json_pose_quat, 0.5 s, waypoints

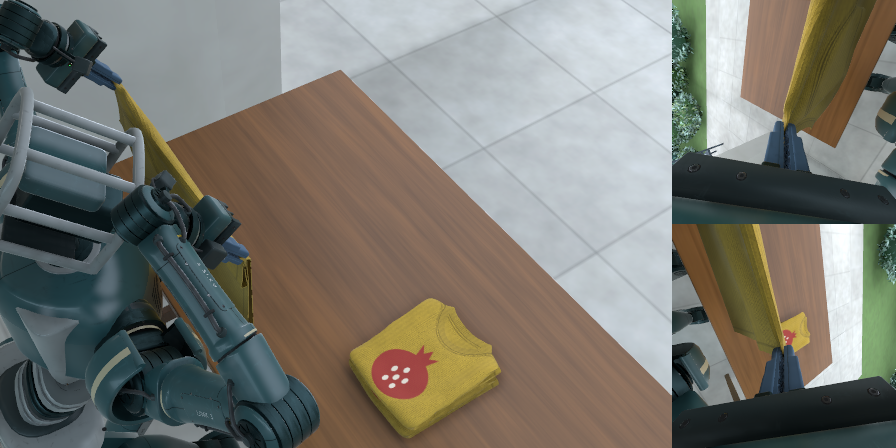R 226 -196 1202, 59 0 -81, 81 0 59, 3. L 231 254 1203, 59 1 -80, -80 0 -59, 4. Base. Camera -72 -831 2132, 38 50 -78, 83 -56 4
{"right": {"position": [0.226, -0.196, 1.202], "rotation": [0.220, 0.672, 0.673, 0.219], "gripper": 0.003}, "left": {"position": [0.231, 0.254, 1.203], "rotation": [0.223, -0.672, 0.671, -0.219], "gripper": 0.004}, "base": [0.000, 0.000, 0.000]}

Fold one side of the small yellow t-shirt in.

{"right": {"position": [0.229, -0.197, 1.197], "rotation": [0.221, 0.671, 0.673, 0.219], "gripper": 0.001}, "left": {"position": [0.234, 0.254, 1.198], "rotation": [0.222, -0.673, 0.671, -0.218], "gripper": 0.001}}
